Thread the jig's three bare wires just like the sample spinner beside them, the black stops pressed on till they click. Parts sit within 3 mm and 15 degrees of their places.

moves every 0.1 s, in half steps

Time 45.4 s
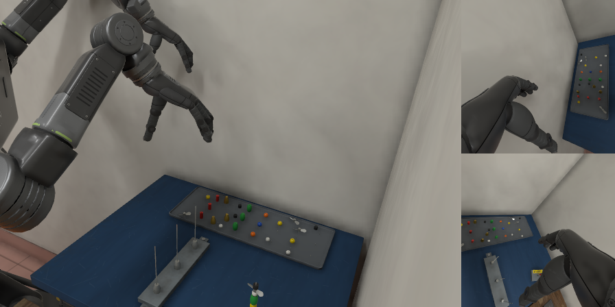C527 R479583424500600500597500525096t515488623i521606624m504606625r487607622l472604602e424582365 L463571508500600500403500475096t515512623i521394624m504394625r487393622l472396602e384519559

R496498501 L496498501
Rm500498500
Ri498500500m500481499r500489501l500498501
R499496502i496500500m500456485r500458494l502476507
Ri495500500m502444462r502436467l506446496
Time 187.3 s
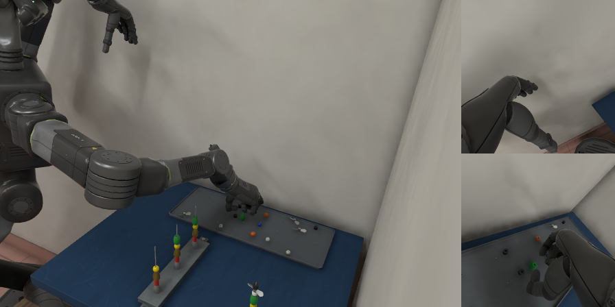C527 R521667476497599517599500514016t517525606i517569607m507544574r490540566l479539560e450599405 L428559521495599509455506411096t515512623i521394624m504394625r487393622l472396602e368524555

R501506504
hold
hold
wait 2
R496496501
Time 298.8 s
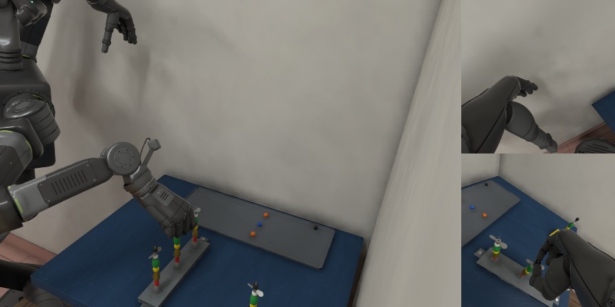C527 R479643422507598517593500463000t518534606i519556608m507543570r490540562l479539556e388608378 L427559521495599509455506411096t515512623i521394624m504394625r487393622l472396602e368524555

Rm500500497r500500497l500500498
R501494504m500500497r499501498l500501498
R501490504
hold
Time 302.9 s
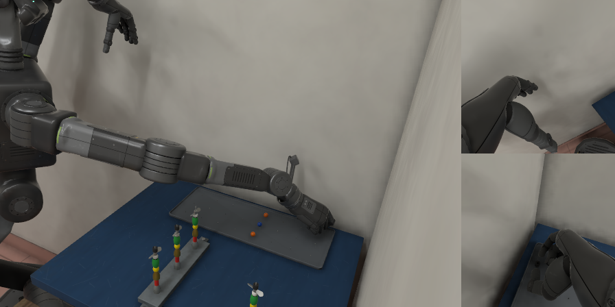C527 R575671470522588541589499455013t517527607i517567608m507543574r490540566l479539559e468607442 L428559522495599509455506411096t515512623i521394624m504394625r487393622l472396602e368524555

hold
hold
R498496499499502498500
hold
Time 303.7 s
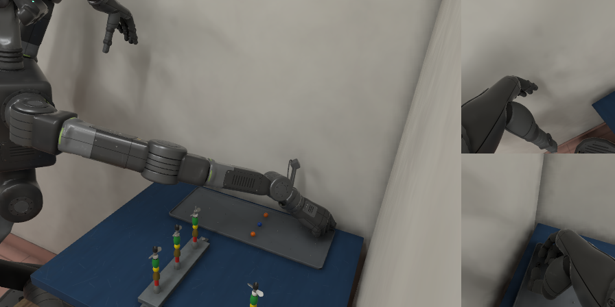C527 R576673470524588541589497454010t517529606i518565608m507543574r490540566l479539559e468611446 L428559522495599509455506411096t515512623i521394624m504394625r487393622l472396602e368524555

R498516501t500502499i500498499
R497512503t500500501i500500501r500500501
Rt500500499i500498499r500499500
Rt500500501i500501500
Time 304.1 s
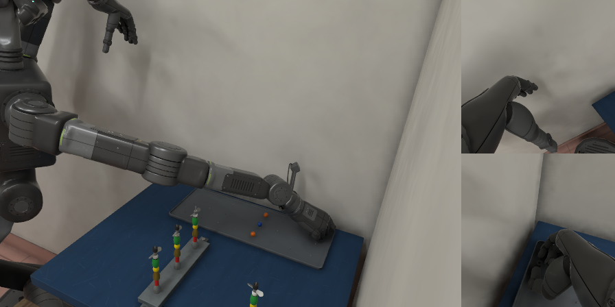C527 R576676470524588541589497454009t518530606i518564607m507543574r490540566l479539559e468613449 L428559522495599509455506411096t515512623i521394624m504394625r487393622l472396602e368524555

hold
Ri500501500
Rt499504500i500496500
Rt499505500
Ri500495500
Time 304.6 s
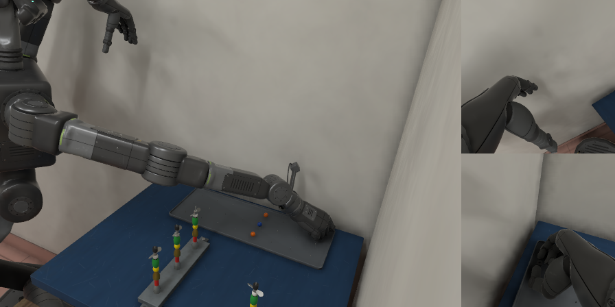C527 R576676470524588541589497454005t518533606i518561608m507543574r490540566l479539559e468613449 L428559522495599509455506411096t515512623i521394624m504394625r487393622l472396602e368524555

Ri501495500
Ri501495500
Ri501495500
Ri500498500
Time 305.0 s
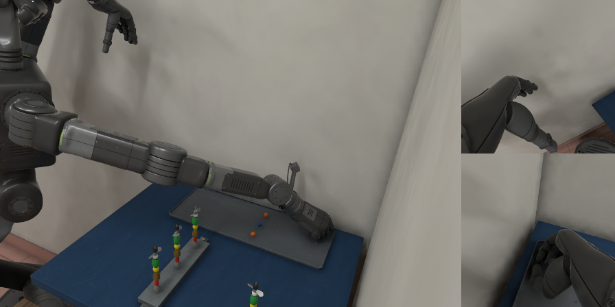C527 R576676470524588541589497454001t518534606i519557608m507543574r490540566l479539559e468613449 L428559522495599509455506411096t515512623i521394624m504394625r487393622l472396602e368524555

Rt500500499i500499499r500501499
Rt500501498i500499498m500500497r500500497l500500498
Rt500503499i500497499
Rm500500497r500500497l501500497
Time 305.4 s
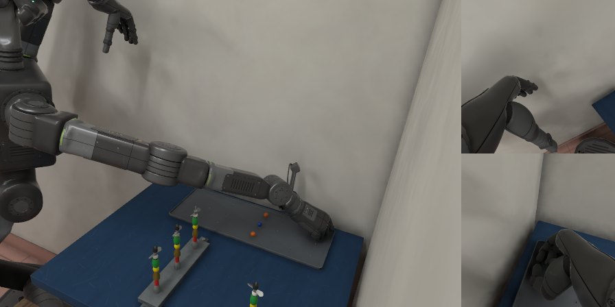C527 R576676470524588541589497454001t518534605i519556607m507543572r490540564l479539558e468613449 L428559521495599509455506411096t515512623i521394624m504394625r487393622l472396602e368524555

Rt499502500i500498500m500500497r500500497
Rm500500497r500501498l500501498
hold
R496492499r500501499
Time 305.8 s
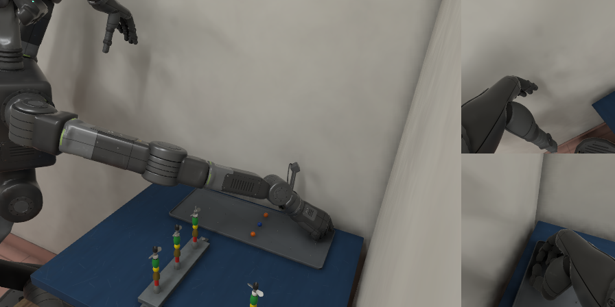C527 R576676470524588541589497454000t518534606i519556608m507543568r490541561l479540555e468613449 L428559522495599509455506411096t515512623i521394624m504394625r487393622l472396602e368524555

R494484500
R487472498
R471462494500498500500
R450456486500496500500
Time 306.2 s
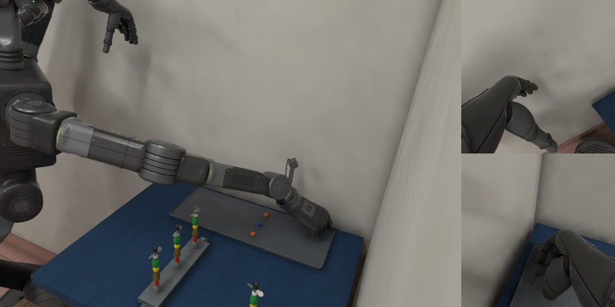C527 R574671469524588541589497454000t517534606i519556608m507543568r490541561l478540555e467608442 L428559522495599509455506411096t515512623i521394624m504394625r487393622l472396602e368524555

R427454478500496500500
R411454474501494502500
R400452473501492502500
R398452472501492502500
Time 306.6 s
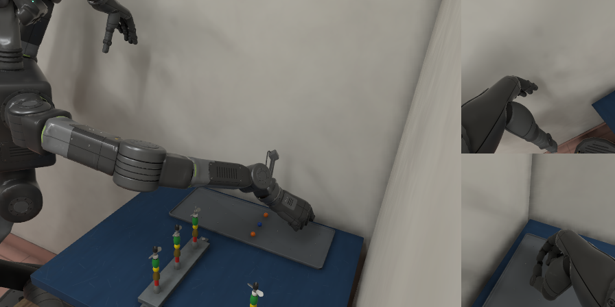C527 R559664464523588542590497457000t517534606i519556608m507543568r490541561l478540555e460598419 L428559521495599509455506411096t515512623i521394624m504394625r487393622l472396602e368524555

R396450472501492502500t501503499i501497498
R396450472501492502500i501496498m500501499r499501499l500500499
R398448472501492502500
R397450470501492502500m500500499
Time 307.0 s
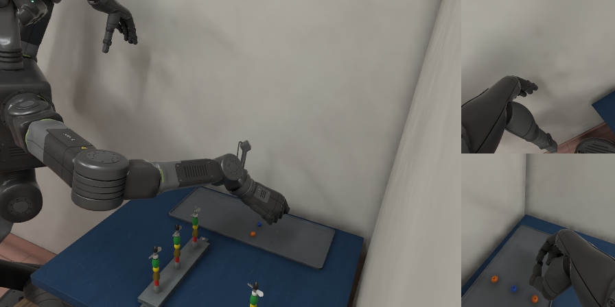C527 R539655458521588543592498461000t518535606i519556608m507544567r490542560l478540555e445596400 L428559521495599509455506411096t515512623i521394624m504394625r487393622l472396602e368524555

R400450471501492502500m500500499r500500499
R397452470501492502500
R400450471501492502500e409518445
R400450471501492502500e409524452
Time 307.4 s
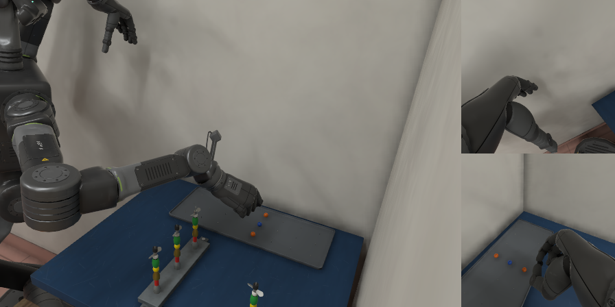C527 R517644452518588544594498465000t518535606i519555608m507544567r490541559l478540554e428598388 L428559521495599509455506411096t515512623i521394624m504394625r487393622l472396602e368524555

R400450471499490502500e406526457
R400450471499490504500e404526466
R400452471501492504500e406526469
R407464473501492502500e410524478
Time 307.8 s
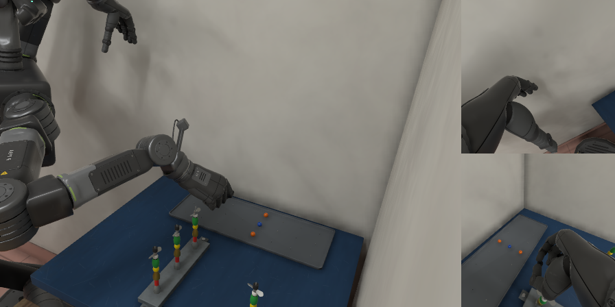C527 R498635446515588545595499470000t518535606i519555608m507544567r490541559l478540554e410603381 L427559521495599509455506411096t515512623i521394624m504394625r487393622l472396602e368524555

R422488477e418520484
R444508485499494502500e437514491
R471522494
R489524499
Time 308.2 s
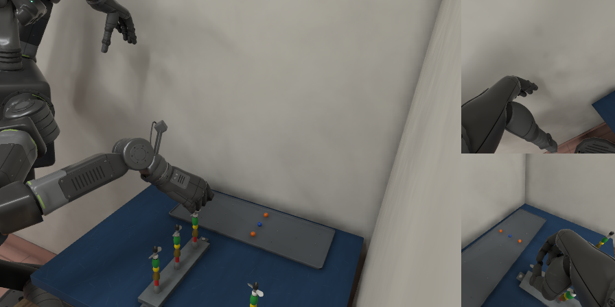C527 R488637443513588545596500473000t518535606i519555608m507544567r490541559l478540554e397606379 L427559521495599509455506411096t515512623i521394624m504394625r487393622l472396602e368524555

hold
R501504502
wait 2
R503498503
R507500504
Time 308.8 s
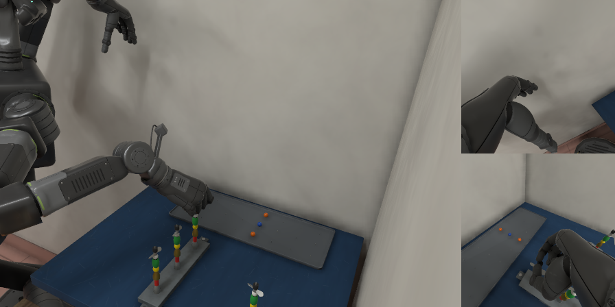C527 R488638442513588545596500473000t518535606i519555608m507544567r490541559l478540554e396606378 L427559521495599509455506411096t515512623i521394624m504394625r487393622l472396602e368524555

R507502504
R504504505
R501508504
R499512504
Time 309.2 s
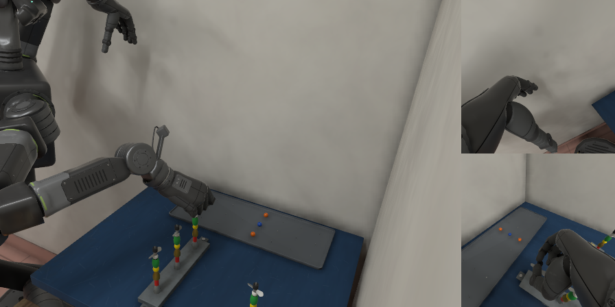C527 R489640443513588545596500473000t518535606i519555608m507544567r490541559l478540554e397606379 L427559521495599509455506411096t515512623i521394624m504394625r487393622l472396602e368524555

R501516502
R501516502
hold
hold
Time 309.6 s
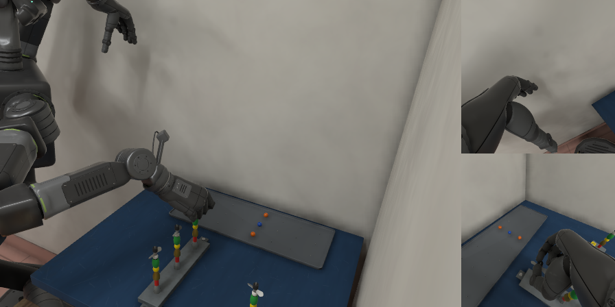C527 R489642443513588546596500473000t518535606i519555608m507544567r490541559l478540554e397606378 L427559521495599509455506411096t515512623i521394624m504394625r487393622l472396602e368524555

hold
Rt501502499i500498499
Rt500501500i500499500
Rt500499500i500501500
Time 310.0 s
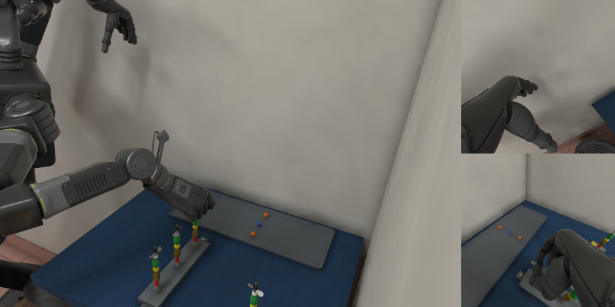C527 R489642443513588546596500473000t518534606i519556608m507544567r490541559l478540554e397606378 L427559521495599509455506411096t515512623i521394624m504394625r487393622l472396602e368524555

Rt500498500i500501500
Rt500498500i500502499
Rt500497500i500503500
Rt500497500i500504500
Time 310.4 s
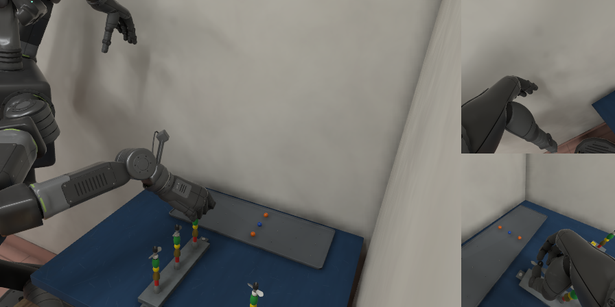C527 R489642443513588545596500473004t518532606i519558607m507544567r490541559l478540554e397606378 L427559521495599509455506411096t515512623i521394624m504394625r487393622l472396602e368524555

Rt500499500i499504500m500500503r500500502l500500502
R501498502498500501500i499503500m500499505r500498503l501499504
R498494499487500504500m500500506r500498503
R497490497473500508500r500499503
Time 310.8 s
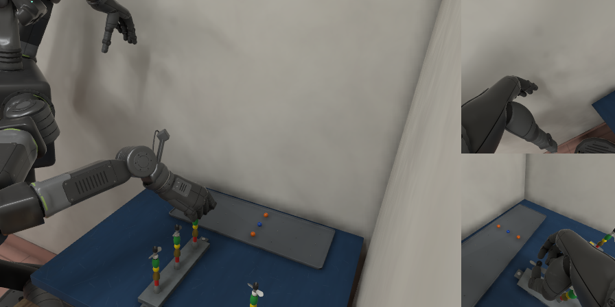C527 R488642442512591541596500473007t518531606i518562608m507544572r490540562l479539558e398605378 L427559521495599509455506411096t515512623i521394624m504394625r487393622l472396602e368524555

R498490499464500511500l500500502
R501492502464500511500m499500502r500500502
R501496504475500507500r500500502
hold
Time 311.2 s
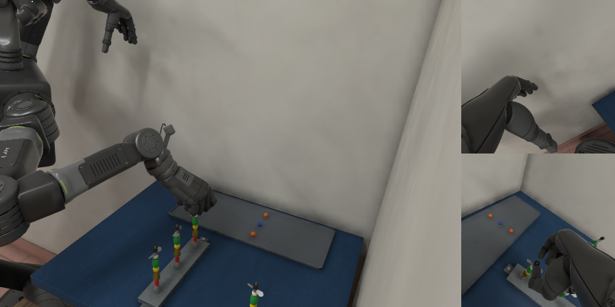C527 R488641441506597522596500473007t518531606i518562608m506544574r490540565l478539559e407601380 L428559521495599509455506411096t515512623i521394624m504394625r487393622l472396602e368524555

hold
hold
hold
hold
Rt500503500i500497500
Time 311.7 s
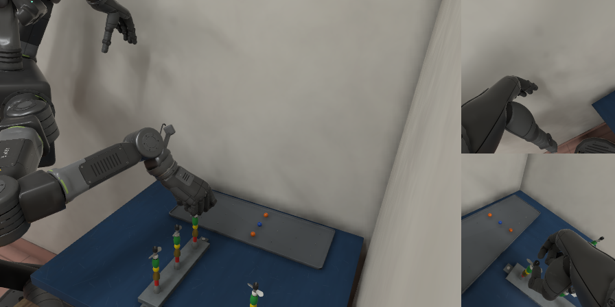C527 R488641441506597522596500473007t518531606i518562608m506544574r490540565l478539559e407601380 L427559521495599509455506411096t515512623i521394624m504394625r487393622l472396602e368524555

Rt500505500i501495500
hold
Ri501495500
Ri500495500
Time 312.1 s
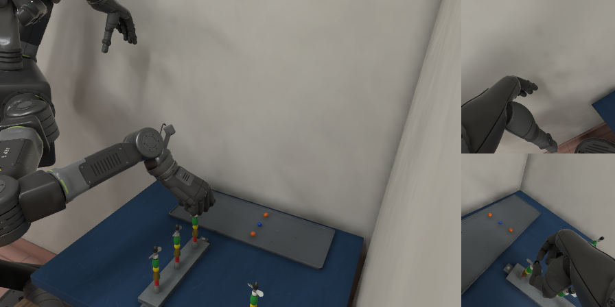C527 R488641441506597522596500473000t518536606i519557608m506544574r490540565l478539559e407601380 L427559521495599509455506411096t515512623i521394624m504394625r487393622l472396602e368524555

Rt500501500i500495500
Rt500499499i500498498
Rt500503497i501494495m500500498r500501498l501500498
Rt501507495i502491493m500500497r500500497
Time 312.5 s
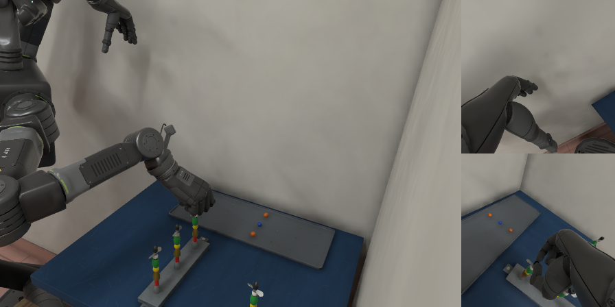C527 R488641441506597522596500473000t518537605i519556607m506544573r490540564l479539558e407601380 L428559521495599509455506411096t515512623i521394624m504394625r487393622l472396602e368524555

Rt501508496r500500497l501500497
Rt501507497i502490495m500500497r500500497
Rm500500497r500500497l501500498
Rt500504499i502490495m500500497r500500497l500500498
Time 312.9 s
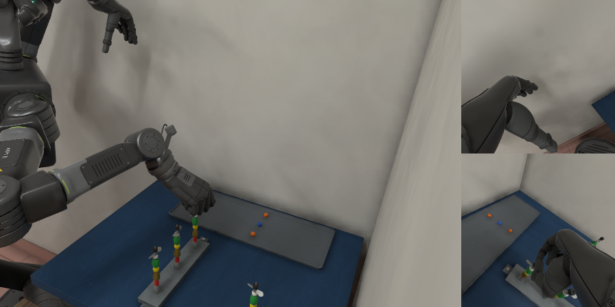C527 R489641441506597522596500473000t518542602i519554607m506544569r490540561l479539556e407601380 L428559521495599509455506411096t515512623i521394624m504394625r487393622l472396602e368524555

R495498506m500500497r500500497l500500498
Rt501505498i502489494m500500497r500501497l500500498
Rt501503500i502491496m500500497r500501497l500501498
Rt500498502i501495499m500500497r500501497l500501498
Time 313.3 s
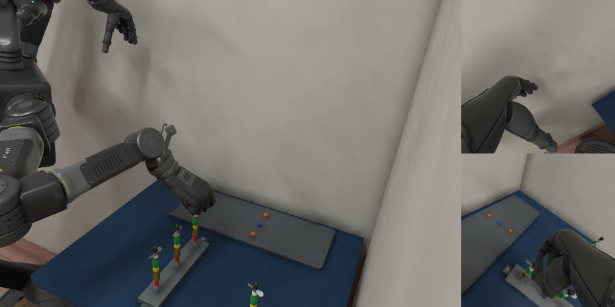C527 R489641441506597522596500472000t519543603i521554608m506544566r490540557l479540553e407601380 L428559521495599509455506411096t515512623i521394624m504394625r487393622l472396602e368524555

Rt499496502i500497499m500500497r500501499l500501498
R499498502m500501500r499502500l500501500
Rm500500502r499501502l500500501
Rm500500503r500500503l501500502
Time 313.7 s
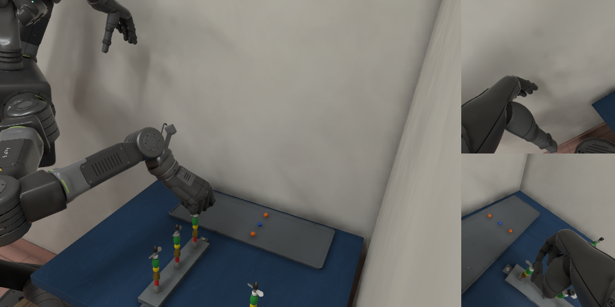C527 R489641441506597522596500473000t518540605i519554608m506544565r490542558l478541553e407601380 L428559521495599509455506411096t515512623i521394624m504394625r487393622l472396602e368524555

hold
Rm500500502l501500501
Rt501502500i501495497r500500501l500500501
R499502502t501506497i502491494
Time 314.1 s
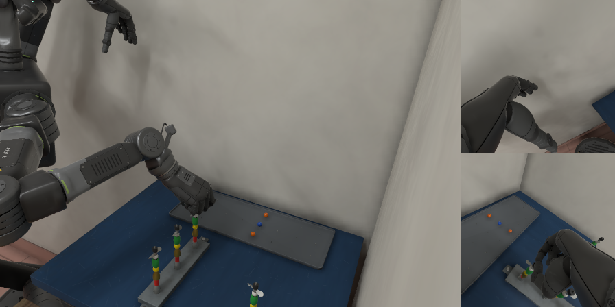C527 R489641441506597522596500473000t518540605i519553608m506544568r490541560l479541554e407601380 L428559521495599509455506411096t515512623i521394624m504394625r487393622l472396602e368524555

R497514503t501508496i502489493m500500498r499501498l500500499
R493524506m500500497l500501498
Rr500501497
R493522504m500501498r500501498l500501498
